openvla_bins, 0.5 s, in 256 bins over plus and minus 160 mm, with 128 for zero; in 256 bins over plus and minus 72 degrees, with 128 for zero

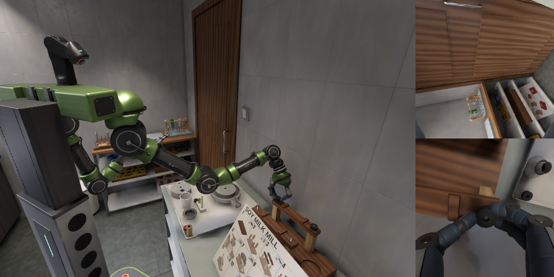R 357 298 978, 0 93 37, -68 -26 68, 18, tips 0 -18 143, 12 16 145, -12 19 145. L -298 71 1373, 67 6 74, -25 96 15, 126, tips 0 103 127, 12 -102 129, -12 -102 129. Base. Camera 805, -1 -93 -36

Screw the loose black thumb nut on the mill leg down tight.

128 127 128 128 166 143 38 128 105 139 128 147 136 128 148 136 128 128 128 128 128 128 255 128 128 128 128 128 128 128 128 128 128 128 128
